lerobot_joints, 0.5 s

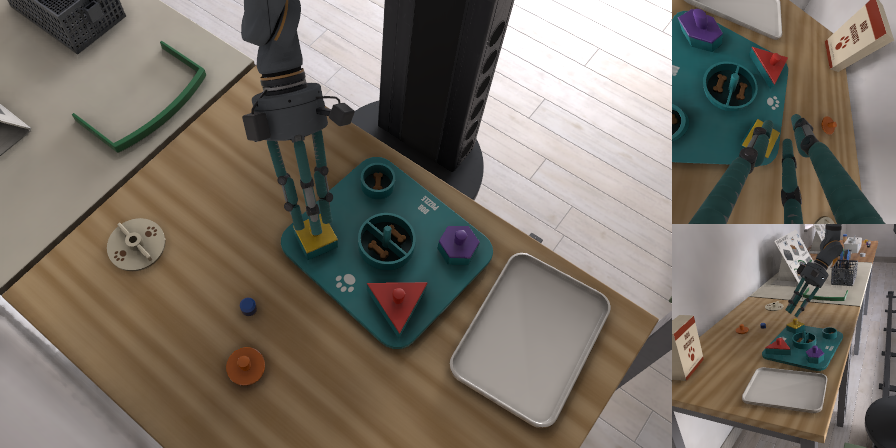R joints 54 -81 58 118 -16 -46 105, 551 178 105, 41 54 -73, 44 59 68, 35. Torso joints 853. Camera 894 525 996, -35 -31 -88, -63 78 -2
{"j1.pos": 53.9, "j2.pos": -81.2, "j3.pos": 58.2, "j4.pos": 117.8, "j5.pos": -16.3, "j6.pos": -45.5, "j7.pos": 104.7, "grip.pos": 27, "t1.pos": 852.7}

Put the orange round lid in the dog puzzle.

{"j1.pos": 42.8, "j2.pos": -58.5, "j3.pos": 59.8, "j4.pos": 109.2, "j5.pos": -59.0, "j6.pos": -44.5, "j7.pos": 116.9, "grip.pos": 27, "t1.pos": 852.7}
